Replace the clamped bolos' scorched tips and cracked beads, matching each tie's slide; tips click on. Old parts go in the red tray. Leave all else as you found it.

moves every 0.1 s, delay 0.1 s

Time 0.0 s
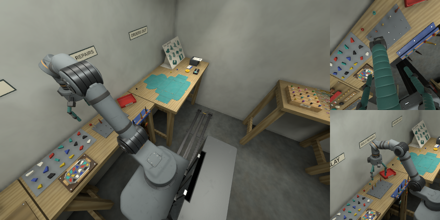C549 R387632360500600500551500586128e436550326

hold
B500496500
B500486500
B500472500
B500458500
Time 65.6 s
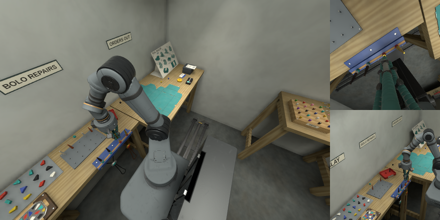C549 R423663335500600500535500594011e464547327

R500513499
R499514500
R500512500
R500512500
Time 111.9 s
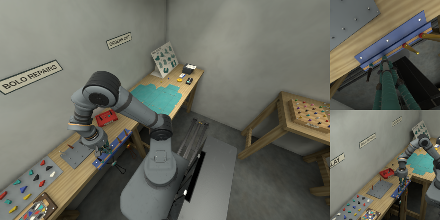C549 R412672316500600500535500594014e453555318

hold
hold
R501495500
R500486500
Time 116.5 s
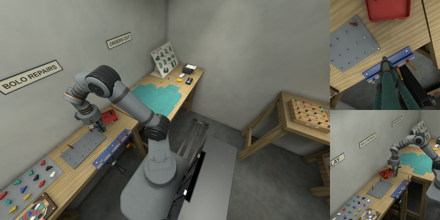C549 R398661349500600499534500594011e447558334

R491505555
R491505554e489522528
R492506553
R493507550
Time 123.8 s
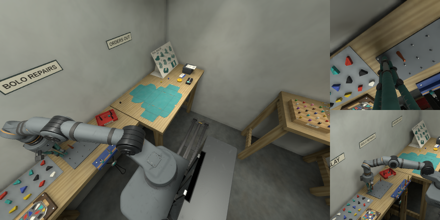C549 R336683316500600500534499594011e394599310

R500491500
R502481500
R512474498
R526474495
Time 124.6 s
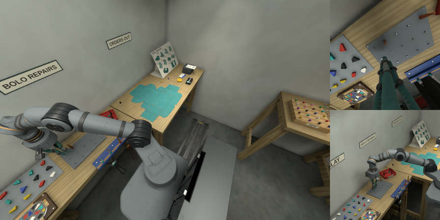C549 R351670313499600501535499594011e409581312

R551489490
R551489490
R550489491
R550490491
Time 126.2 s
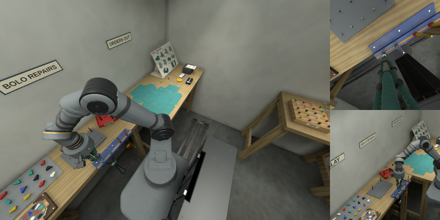C549 R404664302500600500535500594011e453557312

hold
R499506500
R499512499
R500514499
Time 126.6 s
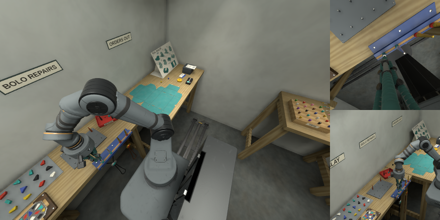C549 R404665302500600500535500594011e452557312

R500513500e499508499
R500512500
R500511500
R499513500
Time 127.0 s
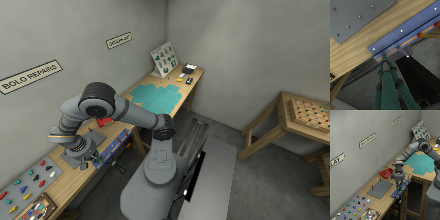C549 R404670302500600500535500594011e450560311

R499513500
R499513500
hold
hold
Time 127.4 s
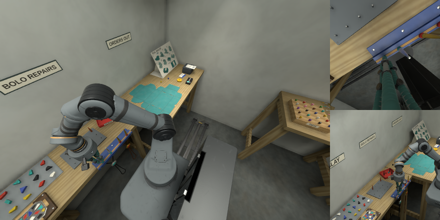C549 R404672302500600500535500594011e449561311

R499503499
R499499499
R499498499
hold
hold
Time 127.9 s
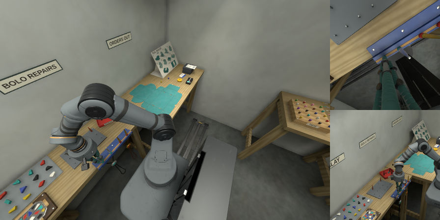C549 R404672302501600500535500594011e450561311

R499498499500500500517
hold
hold
hold
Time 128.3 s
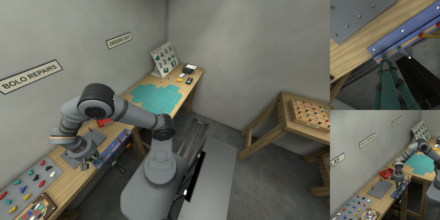C549 R404672302500600500535500594018e449561311

R501500501
hold
R500495500
R500486500
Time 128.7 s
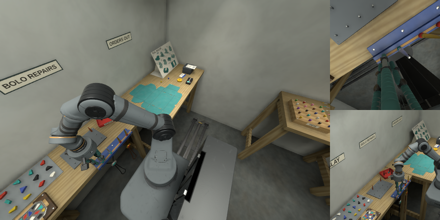C549 R404671302500600500535500594028e450561311

R500476500
R500468500
R504463499500500500500
R511462498
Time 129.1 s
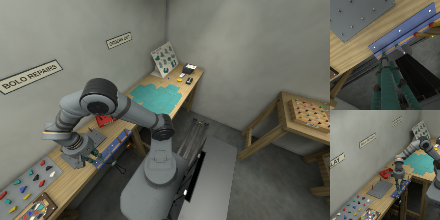C549 R404662302500600500535500594028e453556312

R521466497500500500540
R530473495500500499540
R530484495500500499540
R521497496500500499540
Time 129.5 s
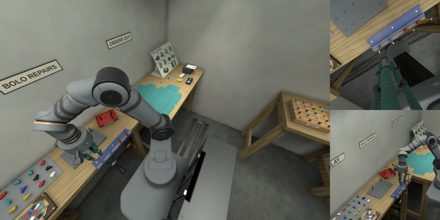C549 R412647301500600500535500594033e465548314

R512504498500500499539
hold
hold
hold
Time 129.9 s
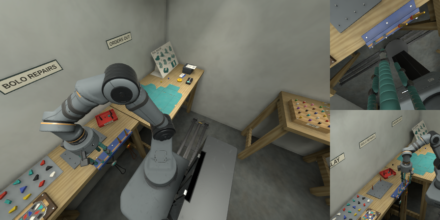C549 R419646300500600500534500594067e471547314

hold
hold
hold
hold
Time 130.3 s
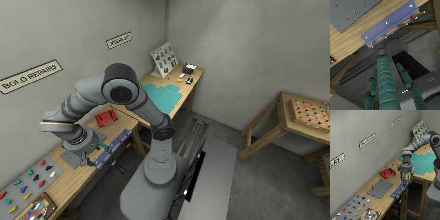C549 R419646300500600500535500594080e470547314

hold
hold
hold
hold
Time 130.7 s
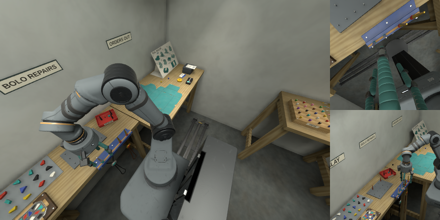C549 R418646300500600500535500594080e470547314

hold
hold
hold
hold
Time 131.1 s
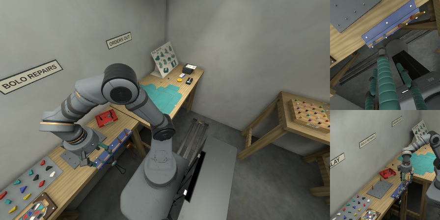C549 R418646300500600500535500594080e470547314

done
